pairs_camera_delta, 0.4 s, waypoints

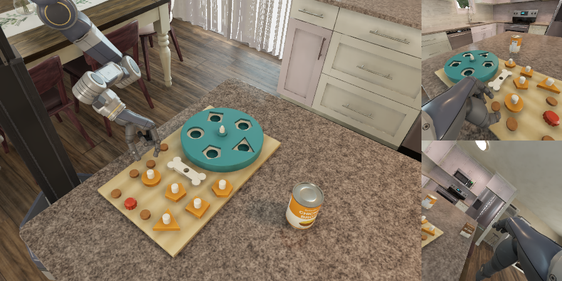R -432 59 622, 54 81 24, 59 -16 -79, 96, tips 15 -12 123, 21 106 124, 4 106 125, -13 107 122, -28 104 102. L -182 39 904, 15 97 20, -96 19 -19, 20, tips 15 -23 125, 15 -71 125, 6 -43 74, -10 -40 66, -21 -39 59. Base. Camera 720, 0 -70 -71

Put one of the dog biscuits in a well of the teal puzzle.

R: position x=+0 y=+0 z=+0 ring ring_x=+0 ring_y=+0 ring_z=+0 | L: position x=+6 y=+6 z=-1 rotation rx=-0.2 ry=-5.0 rz=-5.2 grip=-1 thumb thumb_x=+0 thumb_y=+0 thumb_z=+0 index index_x=+0 index_y=+0 index_z=+0 middle middle_x=+0 middle_y=+0 middle_z=+0 ring ring_x=+0 ring_y=+0 ring_z=+0 little little_x=+0 little_y=+0 little_z=+0 | base forward=+0 left=+0 turn_left=+0.0
